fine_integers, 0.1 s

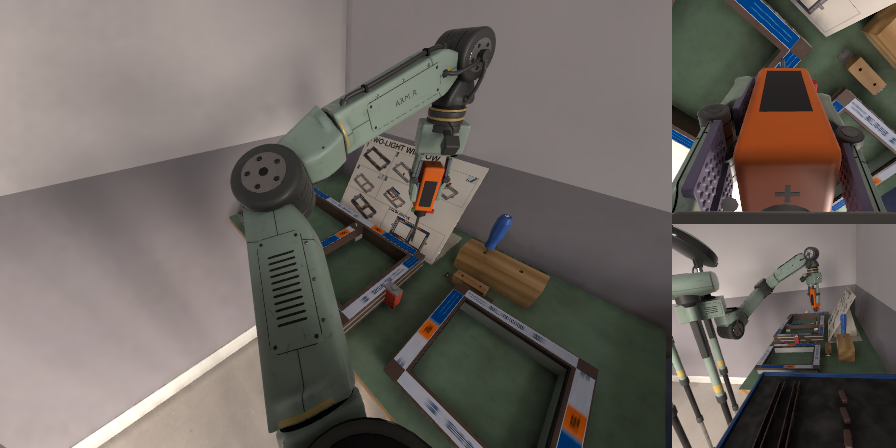R 729 -13 256, 0 -1 -100, 19 -98 1, 41. Base. Camera 238 29 506, 75 27 -61, 33 -94 0
72864,-1316,25607,31140,2941,50,4150,0,0,0

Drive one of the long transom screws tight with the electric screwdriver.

73440,58,25506,31210,2057,43,3187,20,15,-3
